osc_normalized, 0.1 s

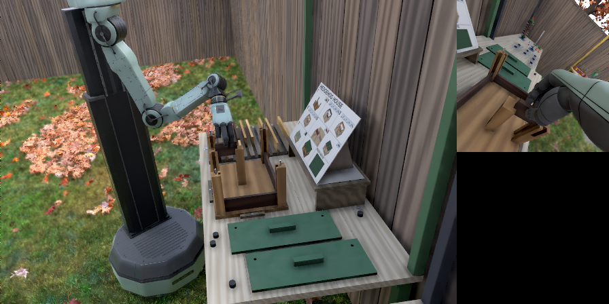R 522 240 215, 11 -6 -99, 83 -54 12, 6, tips 19 43 148, 31 67 150, 8 69 149, -13 52 68. Base. Camera 1602 -486 897, -72 48 -49, 60 80 -9

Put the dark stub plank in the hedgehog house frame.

[0.001, 0.001, -0.099, 0.000, 0.000, 0.000, 1.00, 0.000, 0.000, 0.000, 0.000, 0.000, 0.000, 0.000, 0.000, 0.000, 0.000, 0.000, 0.000, 0.000, 0.000, 0.000]
